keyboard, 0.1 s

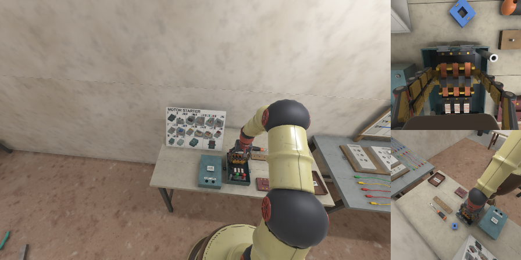R 286 904 543, 0 100 -1, 99 0 -10, 97. Base. Camera 972, 0 75 66, 100 0 0

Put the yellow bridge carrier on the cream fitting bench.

> r11 x12
